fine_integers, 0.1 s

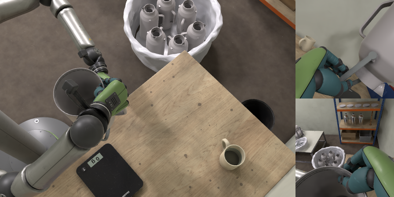R 589 22 1365, -43 48 -76, 75 67 0, 0, tips 15 40 123, 21 51 125, 3 51 124, -12 48 121, -28 49 110. L 555 49 1086, -1 -99 -14, -96 5 -28, 5, tips 15 -35 125, 21 -54 126, 4 -55 126, -12 -56 122, -28 -57 109. Camera 769 -329 2232, -6 35 -93, 99 15 -1
58918,2180,136494,-10118,-22586,-3647,0,1516,3999,12349,2093,5077,12540,310,5147,12426,-1235,4849,12126,-2773,4946,10960,55453,4933,108557,11324,-15433,13260,460,1505,-3461,12464,2100,-5358,12613,416,-5484,12570,-1244,-5625,12176,-2794,-5691,10947

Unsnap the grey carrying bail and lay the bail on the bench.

58917,2153,136550,-10127,-22562,-3603,52,2396,8288,9461,1870,2344,10930,464,4169,11852,-1102,4177,11774,-2769,4942,10960,56491,5111,108889,10362,-16910,13671,0,1502,-3865,12460,2095,-5102,12584,416,-5062,12569,-1244,-5125,12176,-2709,-5267,10943
